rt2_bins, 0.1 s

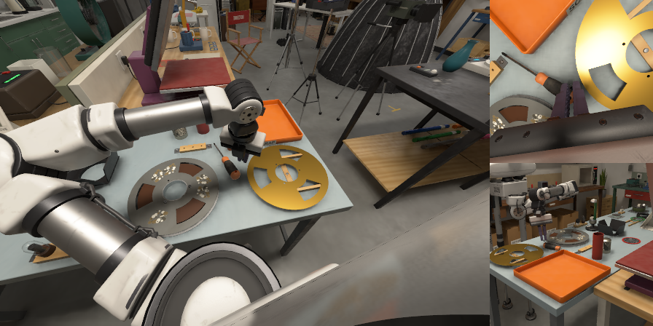R 570 -147 73, 22 -7 -97, -62 -78 -8, 8. Base. Camera 243 -28 454, 61 -23 -76, -36 -93 0

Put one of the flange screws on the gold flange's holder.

0 124 110 126 132 138 128 239 128 128 128
